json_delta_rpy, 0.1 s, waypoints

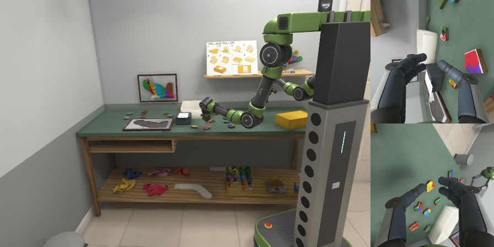R 636 -94 154, -18 58 -80, -29 74 60, 24, tips 0 -21 145, 12 20 147, -12 20 147. L 676 347 111, 88 -36 -31, -29 12 -95, 22, tips 0 20 146, 12 -19 147, -12 -19 147. Base. Camera -1027 1066 703, 90 -29 -33, -32 -95 -4

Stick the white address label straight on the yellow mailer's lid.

{"right": {"position": {"x": -0.2, "y": -0.4, "z": 0.0}, "rotation": {"roll": -0.1, "pitch": -0.1, "yaw": 0.2}, "thumb": {"thumb_x": 0.0, "thumb_y": 0.3, "thumb_z": 0.2}, "index": {"index_x": 0.0, "index_y": -0.3, "index_z": -0.1}, "middle": {"middle_x": 0.0, "middle_y": 0.4, "middle_z": 0.1}}, "left": {"position": {"x": -0.3, "y": -0.8, "z": 0.4}, "rotation": {"roll": 0.0, "pitch": -0.2, "yaw": -0.3}, "thumb": {"thumb_x": 0.0, "thumb_y": 0.5, "thumb_z": 0.0}, "index": {"index_x": 0.0, "index_y": 0.1, "index_z": 0.3}, "middle": {"middle_x": 0.0, "middle_y": 0.0, "middle_z": 0.3}}, "base": {"forward": 41.0, "left": 97.8, "turn_left": 0.1}}
